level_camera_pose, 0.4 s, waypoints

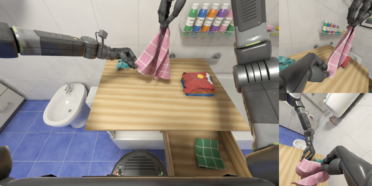R 91 154 450, -25 96 12, -87 -28 41, 0, tips 14 42 124, 22 49 125, 4 49 127, -13 47 121, -28 49 109. L -17 332 433, 71 61 -34, -46 3 -89, 0, tips 14 -39 125, 21 -52 126, 4 -51 126, -12 -47 121, -28 -49 110. Base. Head 0 50. Camera 1367, 0 80 61, 100 0 0
R523538363475596512413472541000t500500500i500500500m500500500r500500500l500500500 L496583358571561466454503411000t500500500i500500500m500500500r500500500l500500500 B500500500 E500500

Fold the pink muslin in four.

R524541361476596516420471553000t502513495i499494497m500495497r500501500 L490580358566571476460506409000t501485495i499510496m500505498
